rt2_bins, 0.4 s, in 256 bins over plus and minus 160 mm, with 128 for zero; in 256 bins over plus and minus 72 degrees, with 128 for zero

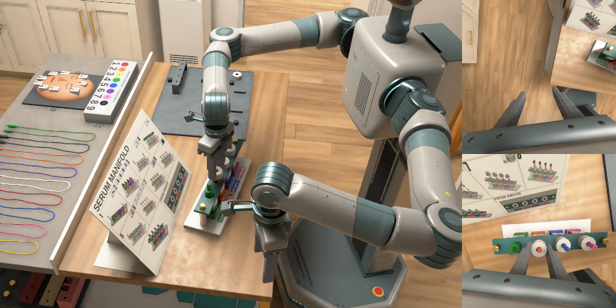R 591 89 140, 0 -1 -100, -67 -75 1, 37. L 554 520 276, 0 0 -100, 0 -100 0, 71. Base. Camera 754 1086 1181, -15 -71 -69, -98 19 2

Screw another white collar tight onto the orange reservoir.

0 127 128 123 128 128 128 202 128 128 128 128 128 128 114 128 128 128
